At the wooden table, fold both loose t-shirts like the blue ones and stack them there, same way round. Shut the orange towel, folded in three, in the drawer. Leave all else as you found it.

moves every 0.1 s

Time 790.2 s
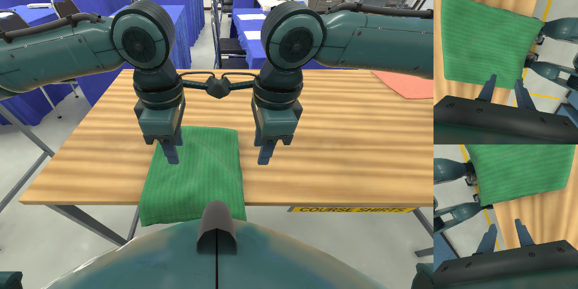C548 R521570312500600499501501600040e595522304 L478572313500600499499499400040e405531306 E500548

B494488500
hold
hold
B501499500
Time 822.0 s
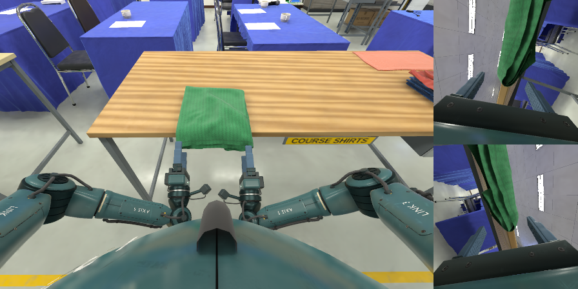C548 R523613351498467594500406467088e582583295 L471611350498467594500594533084e412584292 E500548

R499491519e505501497 L499491517
R501493511500500500500e505500498 L499493510500500500500
L500498503
hold
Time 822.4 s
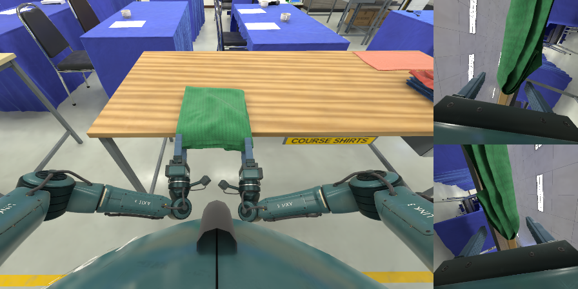C548 R523611356498466594500406466084e584584294 L471609355498466594500594534084e412582293 E500548

hold
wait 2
R499495501500500500496 L500495503500500500494
R499489503500500500488 L500490505501500500486
R500487503 L500488504500500500500
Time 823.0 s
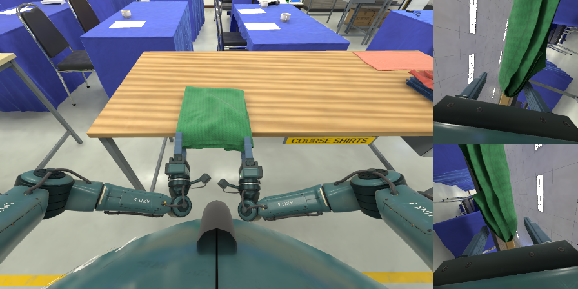C548 R523608357498466594500406466072e584582295 L471607356498466594500594534074e411581294 E500548

R500488502500500500491 L500489503499501500488
R500488502499500500500 L500489502499500500500
R500487503498500500490 L500489502499500500492
R500488503498500500500 L500490502498500500500
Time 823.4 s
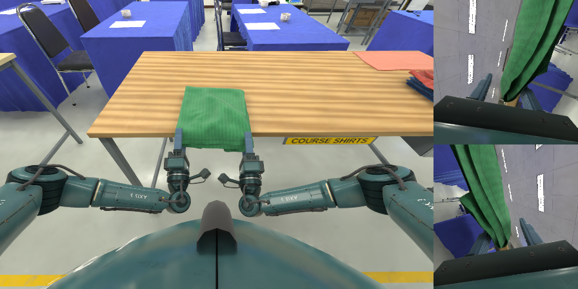C548 R523603358498468595500405468054e587580296 L471602357499467595500595533054e409579295 E500548

R500490502498500500496 L500491502497500500497
R500491503495500500500 L500492502495500500500
R500492503493500500497e507489504 L500492503493500500496
R500493503492500500500 L500493503492500500500
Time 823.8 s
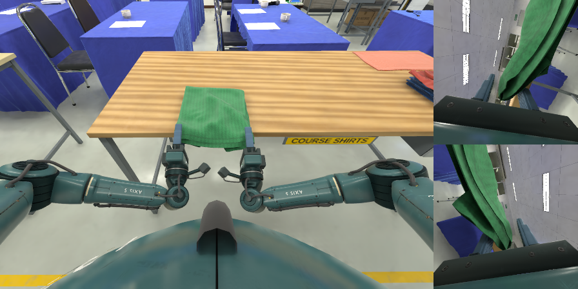C548 R523599359498474597500403474048e590576297 L471598358499475597500597525047e406576295 E500548

R500494503492500500497 L500494503492500500500
R500496503492500500500 L500496504492500500500
R500498503491500500500 L500498506491500500495
R500499503491500500500 L500499508491500500500
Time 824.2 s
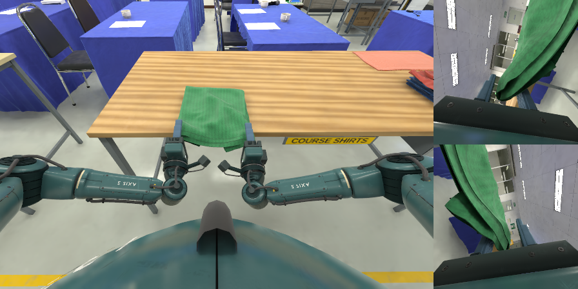C548 R523597360498485599500401485045e593573297 L471596360498485599500599515043e403572295 E500548

R500499503492500500500 L500499508492500500500
L500499505e499493503
R500500501499500500497
hold
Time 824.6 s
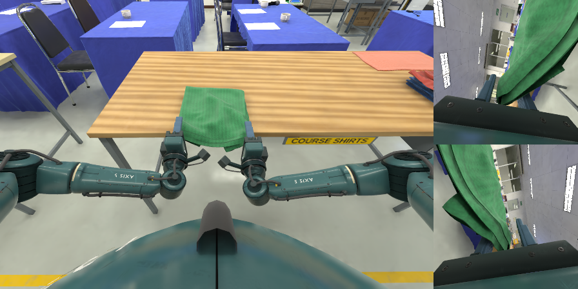C548 R523597361498494600500400494043e594571298 L471596363498494600499600506042e402570296 E500548

hold
hold
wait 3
R500501500500500500494 L500502500499500499493
R500503500499500500487 L500503500499501499486
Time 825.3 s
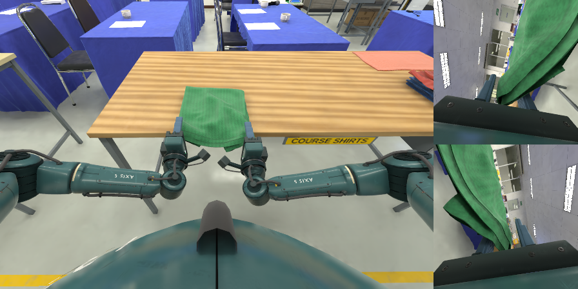C548 R523597361498494600500400494041e594571298 L471596363498494600500600506042e403570296 E500548

R500504500 L500504501
R500504500500501500493 L500504501500500500490
R500504500 L501503500
R500503500499500500493 L500503500500500500493
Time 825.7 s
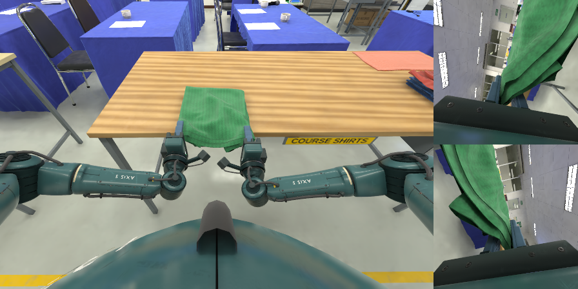C548 R523599361499495600500400495021e593572297 L471598363499495600500600505020e403571296 E500548

R500503500 L500504500499500500500
R501503501500500500494 L500504500499500500495
R500504501 L500503500
R500504500499500500500 L500504500
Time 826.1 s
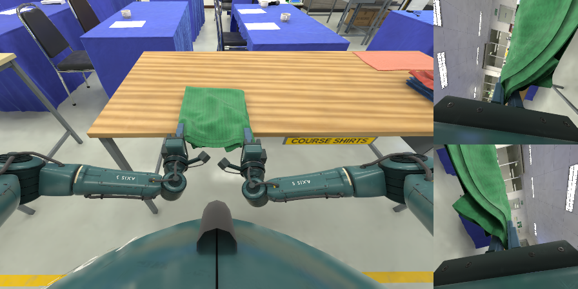C548 R523600361499496600500400496009e593573297 L471599363499496600500600504008e403571296 E500548

R500504500 L500504500
R500503500 L500503500499500500500
hold
hold
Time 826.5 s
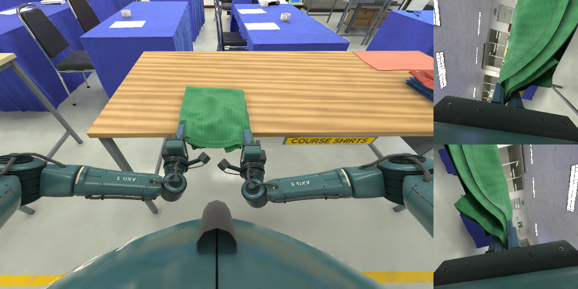C548 R523601361499497600500400497009e593573297 L471601363499497600500600503008e403572296 E500548

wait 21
R500499501 L500499501
R502491503497500500500 L499489502498500500500
R503481505494500500500e508483505 L498478503495500500500
R502476506493500499500 L498473504493500500500
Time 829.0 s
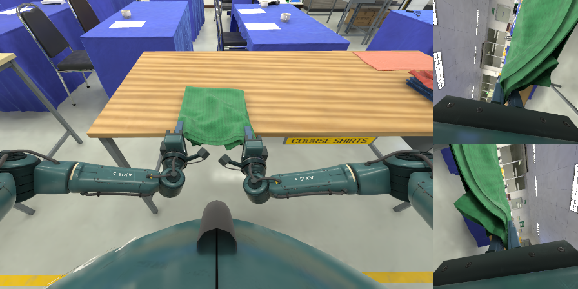C548 R524598362499499600500400499009e595570298 L470598363499499600500600501008e401569296 E500548

R500476507492500499500 L499473505492500500500e492479505
R500476507492500500500 L500474506492500500500e494479506
R500475507492500500500 L500474507492500500500e495480505
R500474508492500500500 L500474507492500500500
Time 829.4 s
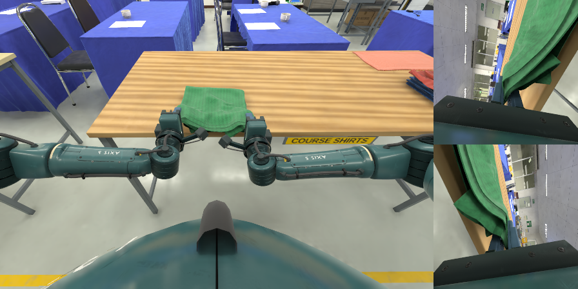C548 R524587365498511599500401511009e597561300 L470586366499511599500599489008e398560298 E500548

R500474509492500500500 L500474507492500500500
R500475508491500500500 L500475507492500500500
R500474508491500500500 L500475508491500500500
R500474508491501500500 L500474507490500500500
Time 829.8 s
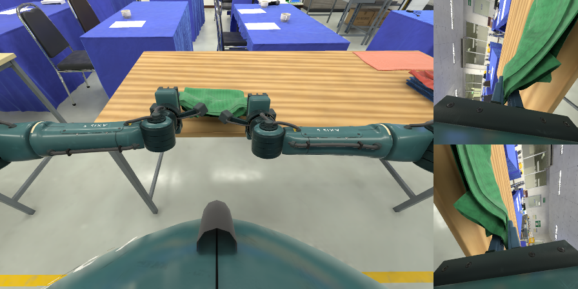C548 R524575369498526597500403526009e599553302 L470573370498525597500597475008e397552300 E500548

R500475508490501500500e499476506 L500474507490500500500e500476505
R500475508489500500500 L500475507490501499500
R500475508489500500500 L501475507489501499500
R500476508489500499500 L500475507489500500500
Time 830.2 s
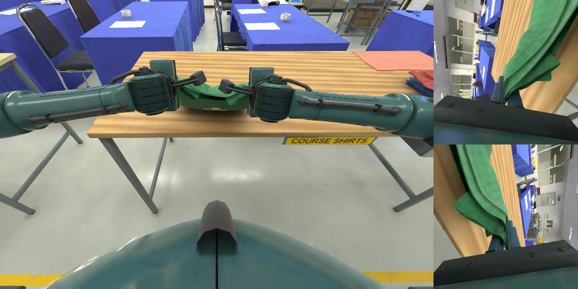C548 R524565372499539592500408539009e598544304 L470564373499538592501592462008e398543302 E500548

R500475508489500499500 L500475507489500500500
R500475508489500500500 L501475507489500500500
R500477508490500500500 L501476506490500500500
R500486505494500500500 L500485504
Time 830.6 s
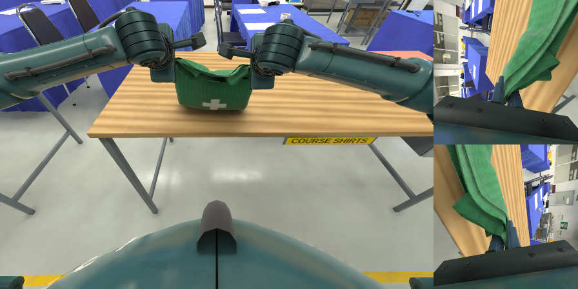C548 R524554375499553585499415553009e595536306 L470553376499553585501585447008e401535304 E500548

hold
L500500500500500500500
L500500500
hold
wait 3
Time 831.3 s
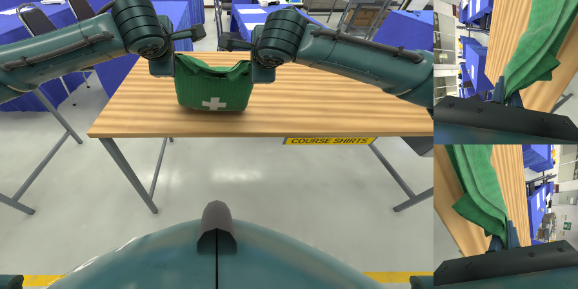C548 R523552376499556583499417556009e595535306 L470550377499556583501583444008e401534304 E500548

R502490504496500500500 L499490503496500500500
R503480507493501500500 L498479505492500500500
R502476506492501500500 L498474504491500499500
R502477505491500500500 L498475503491501499500e508480502
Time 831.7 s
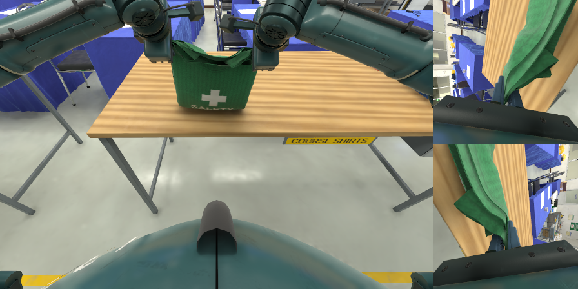C548 R524545378499563578499422563009e592530307 L469543379499563578501578437008e404529306 E500548

R502477504491500500500 L498475503491501500500
R502476503491500500500e489479502 L499474501492500500500
R502475502491500500500 L499475500492500500500
R500475500492500500500 L500475500491500500500
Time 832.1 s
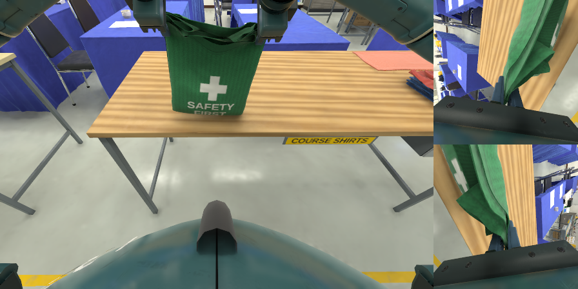C548 R525534380499573569499431573009e588522308 L468532380499573569501569427008e408521307 E500548

R500476499491500500500 L500475499491500500500
R501476498491501500500 L500475497491500500500
R500475496491501500500 L500475495491500499500
R500475494491500499500 L501475493491501499500
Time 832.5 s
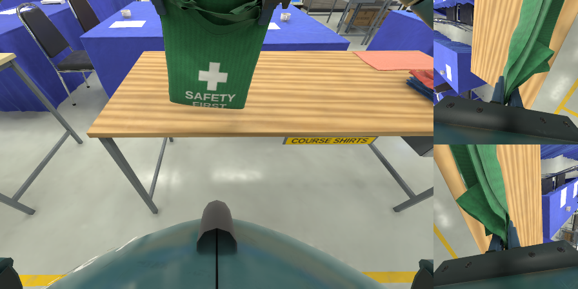C548 R525525379499580559500441580009e581514309 L468522379499581559501559419008e416513307 E500548

R500475492491500499500 L500475492491501500500
R500475491490500500500 L500475491491500500500
R500475490490500500500 L500475489491500500500
R500475488491501500500 L500475488491500500500e520474494
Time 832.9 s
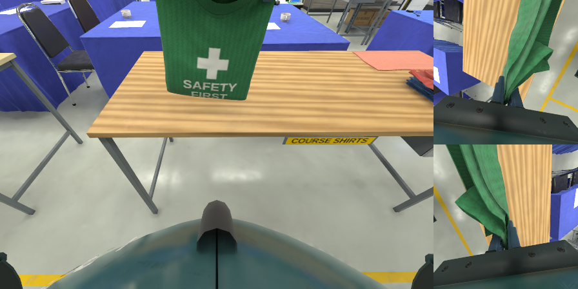C548 R525513375499589545499455589009e572506308 L468510375500589545501545411008e424504307 E500548

R500475486491501500500e483474491 L501475487491500500500e520471490
R501476486491500500500e483472488 L501477486491500500500e520474489
R501484491e489482492 L500486491
L500495497
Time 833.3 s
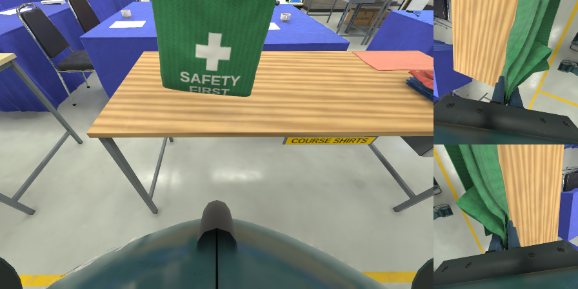C548 R525503369499594535499465594009e566496305 L468501370500594535501535406008e431495303 E500548

hold
L500500501500500500500
R500500500499500500500
hold
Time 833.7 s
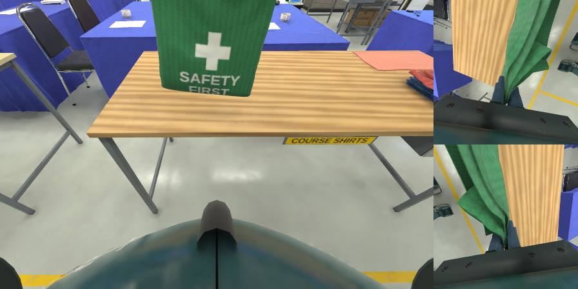C548 R525504369499594534499466594009e566496304 L468501370500594534501534406008e431494303 E500548

hold
hold
hold
hold
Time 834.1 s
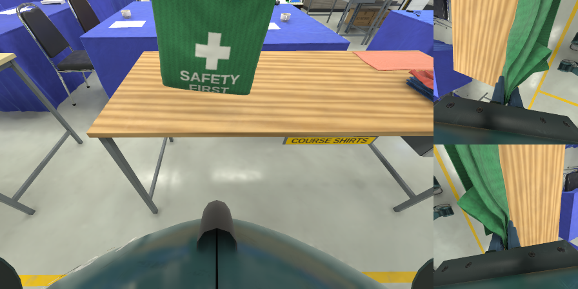C548 R525504369499594534499466594009e565496304 L468501370500594534501534406008e431494303 E500548

hold
hold
hold
hold
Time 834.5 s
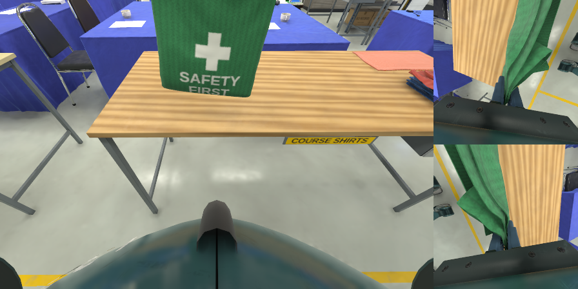C548 R525504369500594534499466594009e565496304 L468501370500594534501534406008e431494303 E500548

hold
hold
hold
hold
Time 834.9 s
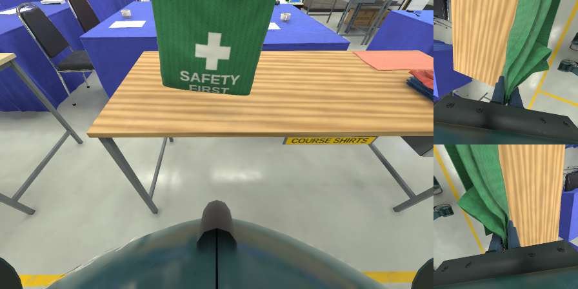C548 R525504369500594534499466594009e565496304 L468501370500594534501534406008e431494303 E500548

hold
hold
hold
hold
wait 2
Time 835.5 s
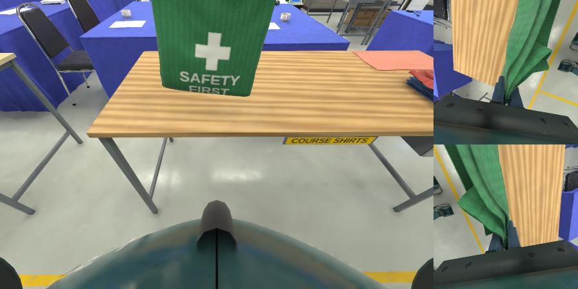C548 R525504369500594534499466594009e565496304 L468501370500594534501534406008e431494303 E500548

hold
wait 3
B500499500
B501498500
B501496500
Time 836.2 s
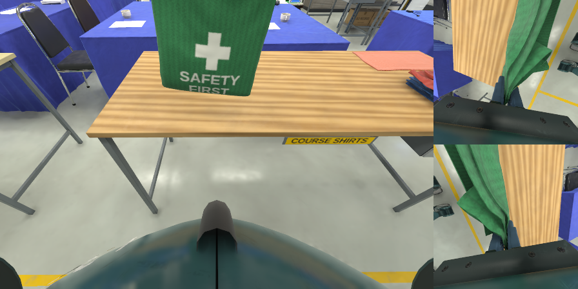C548 R525504369500594534499466594009e566496304 L468501370500594535501535406008e432494303 E500548

B501494500
B502493500
B502492500
L500500500499500500500 B503491500
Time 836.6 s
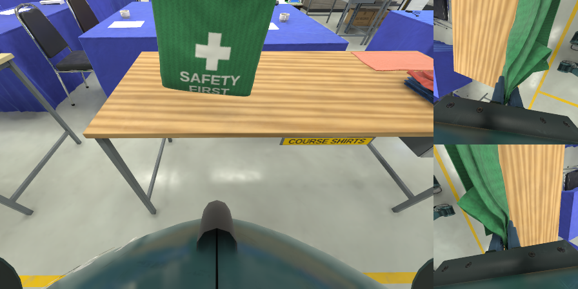C548 R525504369500594534499466594009e565496304 L468501370500594534501534406008e432494303 E500548

B503489500
B503488500
B503487500
B504485500
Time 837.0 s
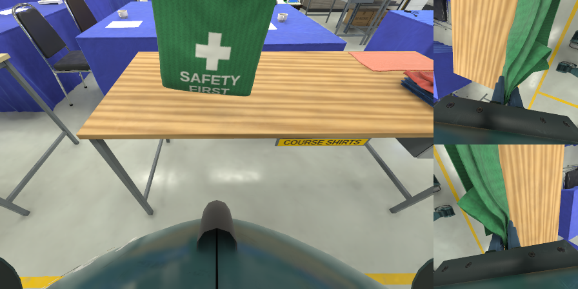C548 R525504369500594534499466594009e565496304 L468501370500594534501534406008e432494303 E500548

B505484501
B505483501
B505481500
B505480500
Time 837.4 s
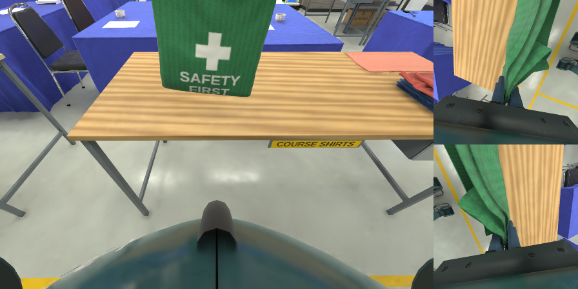C548 R525504369500594534499466594009e566496304 L468501370500594534501534406008e432494303 E500548

B506479500
B506478500
B507476500
B507475500
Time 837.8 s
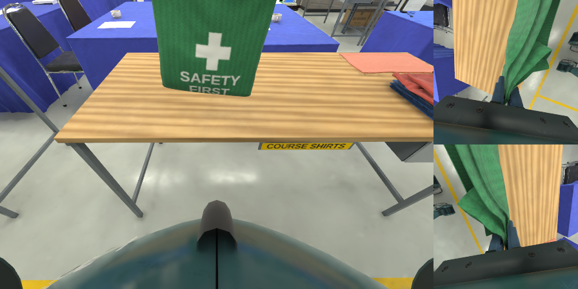C548 R525504369500594534499466594009e566496304 L468501370500594534501534406008e432494303 E500548

B507474500
B507473500
B507472501
B508471501
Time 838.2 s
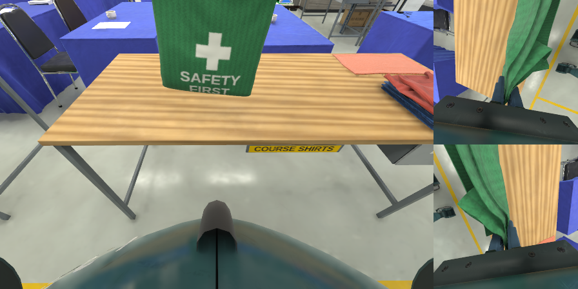C548 R525504369500594534499466594009e567496305 L468501370500594534501534406008e434494303 E500548

B508470500
B509469500
B509469500
B509468500
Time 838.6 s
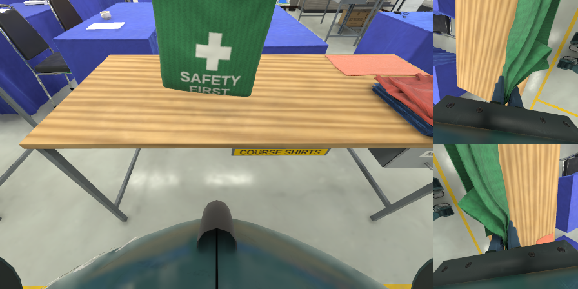C548 R525504369500594534499466594009e565496304 L468501370500594534501534406008e432494303 E500548

B509467500
B509465501
B509465501
B510464500
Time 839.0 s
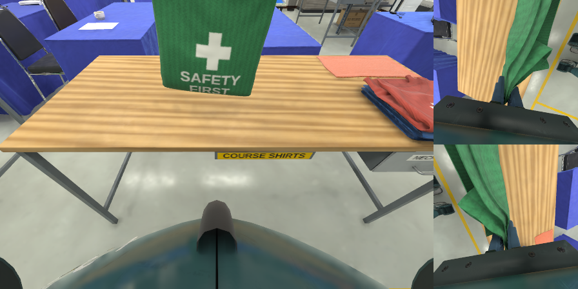C548 R525504369500594534499466594009e565496304 L468501370500594534501534406008e432494303 E500548

B510464500
B510463500
B510462501
B510462501
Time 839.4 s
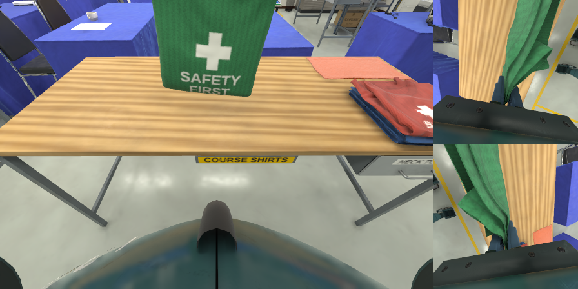C548 R525504369500594534499466594009e565496304 L468501370500594534501534406008e432494303 E500548

B511462500
B511461500
B511460500
B511460501
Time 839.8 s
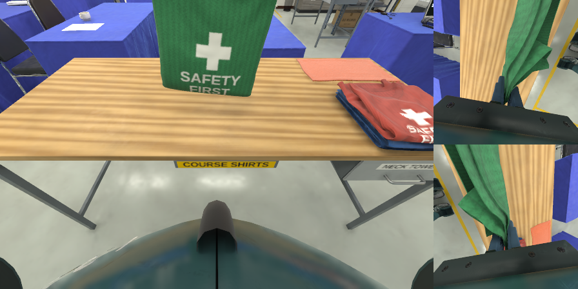C548 R525504369500594534499466594009e565496304 L468501370500594534501534406008e432494303 E500548

B511460501
B511460500
B511459500
B511459500
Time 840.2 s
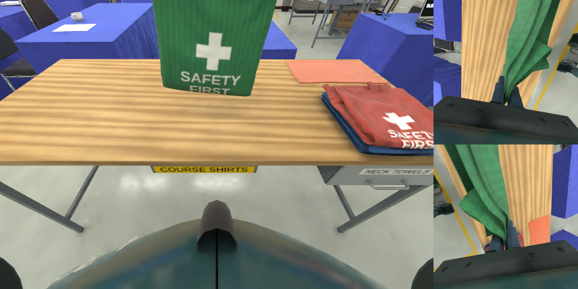C548 R525504369500594534499466594009e568496305 L468501370500594534501534406008e434494303 E500548

B511459501
B511459501
B511459500
B511460500
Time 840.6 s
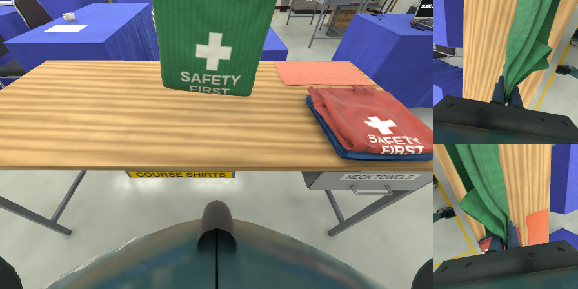C548 R525504369500594534499466594009e568496305 L468501370500594534501534406008e434494303 E500548

B511460500
B511459501
B511459501
B511460500
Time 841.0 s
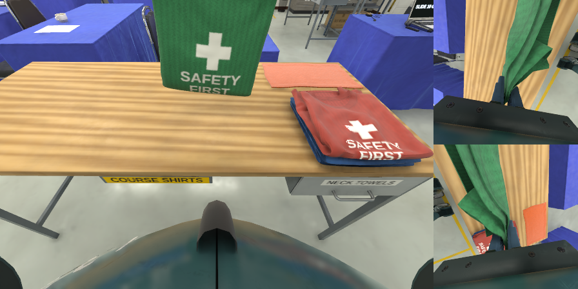C548 R525504369499594534499466594009e565496304 L468501370500594534501534406008e432494303 E500548

B511460500
B511460500
B511461500
B510462500
